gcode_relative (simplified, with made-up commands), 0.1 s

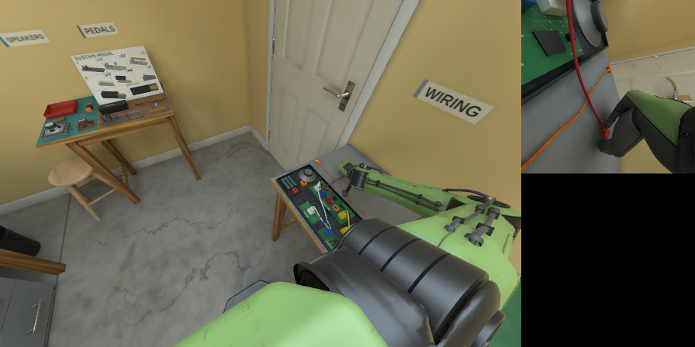R 365 -650 13, -4 -67 -74, 100 -6 0, 14, tips 15 26 124, 15 67 125, 6 43 74, -10 40 66. Base. Head -29 52. Camera 116 -37 656, 55 -30 -78, -48 -88 0

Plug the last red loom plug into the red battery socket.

G91 G1 X-0.5 Y-0.1 Z-0.9 A0.0 B0.0 C0.0 S13.1
